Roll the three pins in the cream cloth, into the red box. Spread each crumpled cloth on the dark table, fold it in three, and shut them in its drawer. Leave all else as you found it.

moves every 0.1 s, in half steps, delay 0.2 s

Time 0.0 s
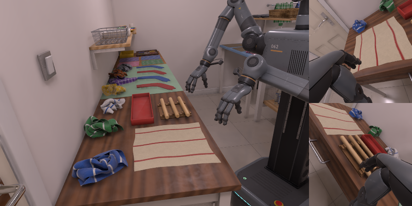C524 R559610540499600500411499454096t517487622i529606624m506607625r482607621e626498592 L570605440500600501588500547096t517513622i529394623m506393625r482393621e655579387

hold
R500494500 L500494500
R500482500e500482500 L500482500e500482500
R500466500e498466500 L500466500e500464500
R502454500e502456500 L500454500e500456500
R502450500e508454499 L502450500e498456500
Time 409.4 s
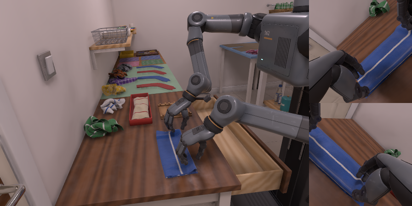C524 R517620448497600499403496478030t516524624i526570625m506570625r485570621e554518526 L524620396496600501600504499030t517476623i526430625m506430625r485430621e624572341

R504504498500510500500 L504504500498488500500
L502500500500496500500
hold
hold
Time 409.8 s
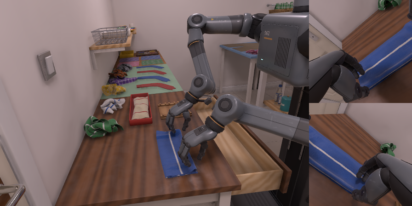C524 R518621447497600499401497489030t516524624i526570625m506570625r485570621e553520524 L525621396496600500599504512030t517476623i526430625m506430625r485430621e624577344

R500506500502500500500 L498508500
R498514500 L496516500
R498520500 L496522500
R500520500e498512494 L498522500
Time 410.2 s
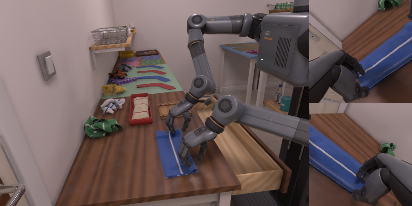C524 R518622447497600500401497489030t516524624i526570625m506570625r485570621e553521523 L525622396495600500599505512030t517476623i526430625m506430625r485430621e624577344

R502518500e498508494 L498522500
R500514500e498506492 L498518502
R500508500e498502498
Re500504500 L500502500e496500498
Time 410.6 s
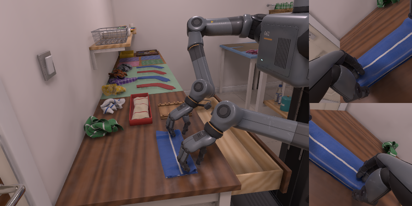C524 R518626447497600500401497489030t516524624i526570625m506570625r485570621e552523522 L524626396496600500599504511030t517476623i526430625m506430625r485430621e625579345

hold
hold
hold
hold
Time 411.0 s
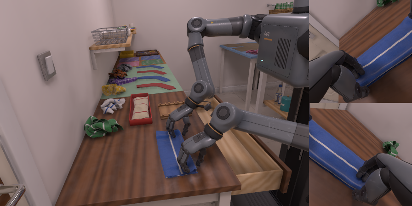C524 R518627447496600500401496489030t516524624i526570625m506570625r485570621e552524522 L524627397495600500599505511030t517476623i526430625m506430625r485430621e624579345

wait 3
R502502502 L500502500
R502504502
R500504500 L500504500
R498504500 L500504500
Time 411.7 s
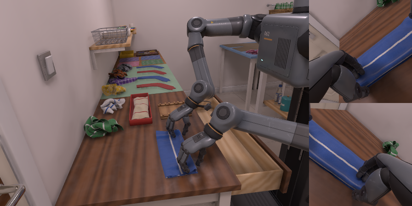C524 R518627448497600500401497489030t516524624i526570625m506570625r485570621e552524522 L524628396495600500599505511030t517476623i526430625m506430625r485430621e624579345

R500504500 L500504500
R500506500 L500504500
L500504500
R500504500 L500504500
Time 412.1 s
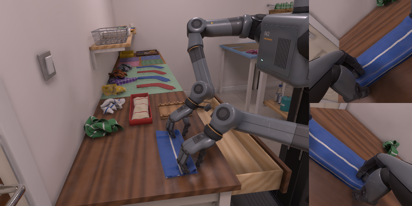C524 R518628448497600500401497489030t516524624i526570625m506570625r485570621e552525522 L524628396495600500599505511030t517476623i526430625m506430625r485430621e624579346

R500506500 L500504500
L500504500
R500504500
L500504500
Ri500501500
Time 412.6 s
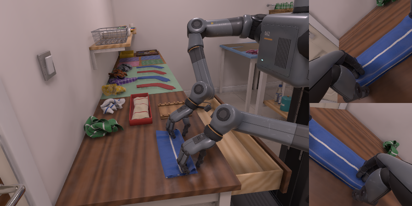C524 R518628448496600500401496489030t516524624i526570625m506570625r485570621e552525522 L524629396495600500599505511030t517476623i526430625m506430625r485430621e624579346

Rt501500500 L500504500
hold
Rm500501500
Rt501499500
Rt500505500i500496500m500495500r500495500 L498504500t500495500i499506500m500505500r500504500
R498504500m500495500 L496504500
R496504500i500495500m500495500r500495500 L496504500i499506500m500505500r500505500
R494504500t500504500i500495500m500495500r500495500 L496504500t500496500i499506500m500505500r500504500
R494504500t500504500i500495500m500495500r500495500 L496504500t500496500i499506499m500505500r500504500
R496504500t500504500i500495500m500495500r500495500 L496506500i499507499m500505500r500504500
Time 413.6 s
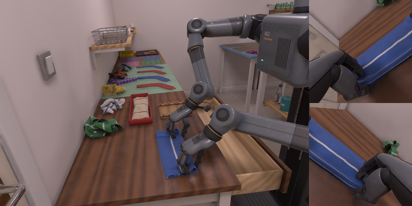C524 R518628447496600500401496489023t517527624i525567625m506566625r486566621e552525522 L523629396495600500599505511021t517472623i525435625m506434624r486433621e624579346

R496504500t500505500i500495500m500495500r500495500 L494504500498500498500t500495500i499506500m500505500r500504500
R494506500t500506500i499494500m500495500r500495500 L494504498i500505500m500504500r500505500
R494506502t500506500i499494500m500495500r500495500 L494504498t500494500i499506500m500505500r500505500
R496504502t500506500i499494500m500495500r500495500 L494506498t500497499i499507499m500505500r500505500
